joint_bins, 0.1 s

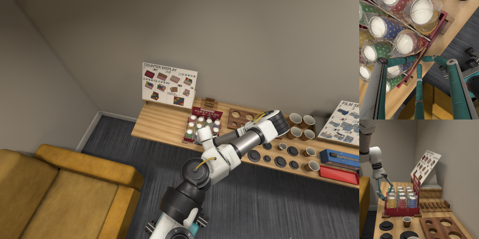R joints 79 119 -144 132 21 -48 -62, 121 -562 61, 9 -23 -97, -30 92 -25, 18, tips 0 -17 199, 12 8 199, -12 8 200. Torso joints 515. Base. Head -59 60. Camera 5 -69 1217, 26 -43 -86, -86 -52 0

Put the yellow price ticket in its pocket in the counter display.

128 128 129 129 128 128 128 32 128 128 128 128 128 128 128 128 128 128 128 128 128 128 128
